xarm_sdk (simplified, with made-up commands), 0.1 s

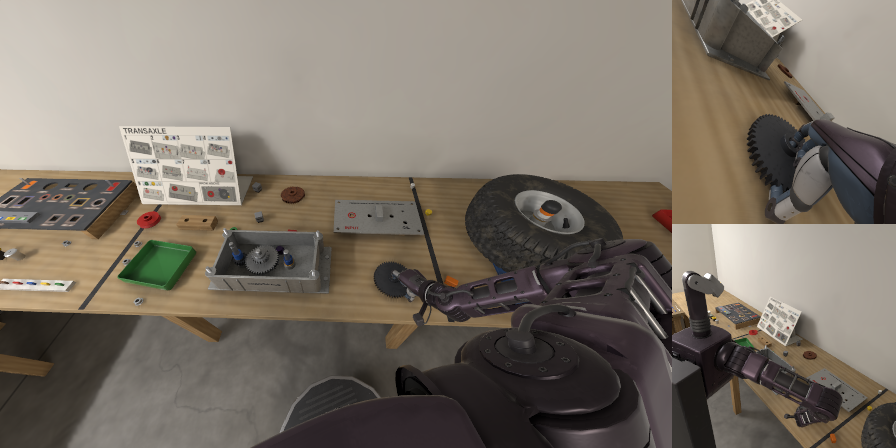R 333 -318 4, 19 3 -98, 97 14 19, 27, tips 12 13 93, 14 69 95, 5 37 58, -8 34 53, -17 33 47. Base. Head -20 50. Camera 121 -29 672, 60 -22 -77, -34 -94 0
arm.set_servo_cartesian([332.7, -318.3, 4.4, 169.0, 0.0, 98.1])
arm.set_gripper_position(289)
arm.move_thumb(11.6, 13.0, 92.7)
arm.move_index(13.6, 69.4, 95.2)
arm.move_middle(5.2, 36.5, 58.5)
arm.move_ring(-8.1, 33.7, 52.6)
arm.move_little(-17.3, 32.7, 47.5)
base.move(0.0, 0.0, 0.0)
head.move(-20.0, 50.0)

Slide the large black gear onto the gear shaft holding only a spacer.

arm.set_servo_cartesian([333.4, -318.4, 1.5, 168.9, 0.0, 98.1])
arm.set_gripper_position(133)
arm.move_thumb(15.8, 39.3, 84.1)
arm.move_index(18.6, 39.7, 80.5)
arm.move_middle(5.2, 36.5, 55.5)
arm.move_ring(-8.1, 33.7, 51.4)
arm.move_little(-17.3, 32.7, 45.5)
base.move(0.1, 0.1, 0.0)
